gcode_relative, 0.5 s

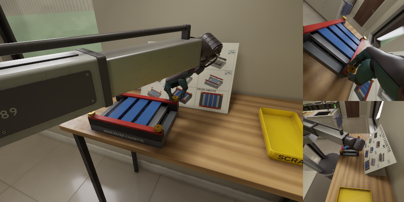R 636 -390 91, 0 -1 -100, 25 97 -1, 20, tips 13 29 122, 24 64 123, 6 64 123, -8 29 64, -17 31 56. Base. Camera 32 -383 425, 85 13 -50, 12 -99 -6

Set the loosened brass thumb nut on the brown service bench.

G91 G1 X-0.6 Y-0.7 Z9.3 A0.0 B-0.1 C-0.5 S4.9
M100 (thumb) 0.6 0.9 -0.2
